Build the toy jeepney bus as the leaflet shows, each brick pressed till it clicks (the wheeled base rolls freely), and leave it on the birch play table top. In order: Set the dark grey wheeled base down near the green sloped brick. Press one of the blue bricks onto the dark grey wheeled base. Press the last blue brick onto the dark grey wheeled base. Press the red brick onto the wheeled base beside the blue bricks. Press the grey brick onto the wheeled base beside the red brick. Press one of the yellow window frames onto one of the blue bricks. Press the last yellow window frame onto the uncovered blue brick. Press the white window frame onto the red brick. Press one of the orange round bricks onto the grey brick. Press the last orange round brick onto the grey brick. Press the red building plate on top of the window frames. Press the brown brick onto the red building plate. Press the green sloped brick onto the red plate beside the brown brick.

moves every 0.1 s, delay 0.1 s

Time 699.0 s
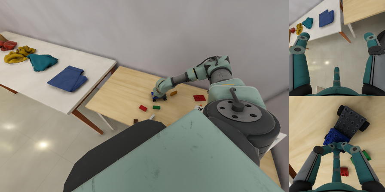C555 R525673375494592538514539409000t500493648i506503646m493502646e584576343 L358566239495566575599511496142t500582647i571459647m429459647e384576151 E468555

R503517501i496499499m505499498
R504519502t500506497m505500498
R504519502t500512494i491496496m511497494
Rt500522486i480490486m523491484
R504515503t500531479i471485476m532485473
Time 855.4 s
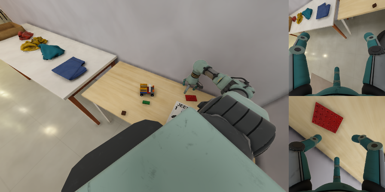C555 R600669383499600500401499510088t500448647i545526647m455526647e608590315 L358566232491566574599511501142t500582647i571459647m429459647e388576144 E465555

R539522469500497500500e514503476
R529522475500497500500e508507482
R517515484e503507490
R508507492
hold
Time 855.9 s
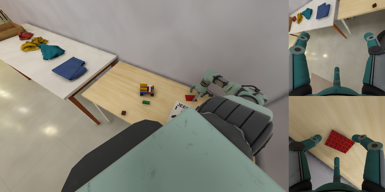C555 R611677373499600500400499506088t500448647i545526647m455526647e612592308 L358566232491566574599511501142t500582647i571459647m429459647e388575144 E465555

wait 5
R500498499
hold
hold
hold
R500508505
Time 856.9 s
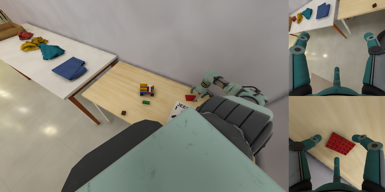C555 R612677373499600500400499506088t500448647i545526647m455526647e612591308 L358566232491566574599511501142t500582647i571459647m429459647e388576144 E465555

R500516509
R499522509
R499521506500500499500
R499515502
R500508500
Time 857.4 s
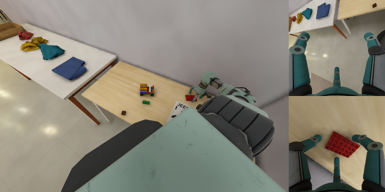C555 R612684376500600500400500506088t500448647i545526647m455526647e605598312 L358566232491566574599511501142t500582647i571459647m429459647e388575144 E465555

hold
hold
hold
Rt500505500i496497500m504498500
hold
